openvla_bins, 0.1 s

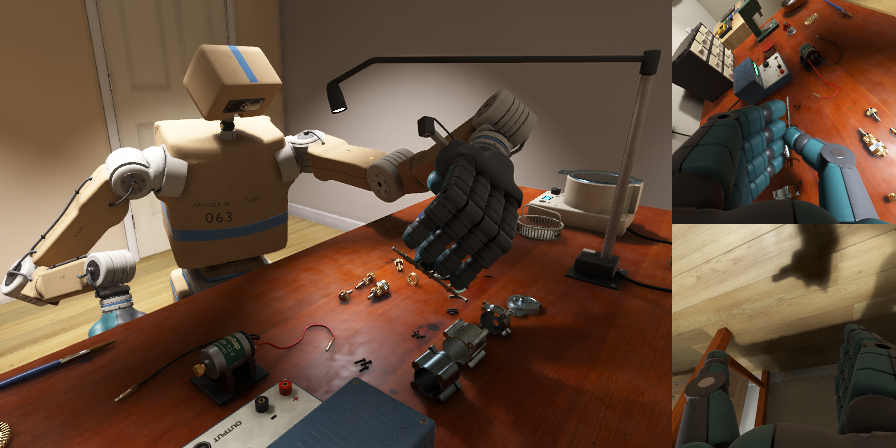R -405 350 857, 22 97 -7, 87 -16 46, 156, tips 0 -96 181, 43 93 184, 14 93 184, -14 93 184, -43 93 184. L 129 38 552, -50 75 -43, -44 20 87, 0, tips 0 12 180, 43 -9 183, 14 -9 183, -14 -9 183, -43 -9 183. Camera 1094, 0 -94 -33

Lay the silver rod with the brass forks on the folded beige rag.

128 128 128 128 128 128 255 128 128 128 128 128 128 128 128 128 128 128 128 128 128 128 139 121 137 127 130 130 0 128 128 128 128 128 128 128 128 128 128 128 128 128 128 128
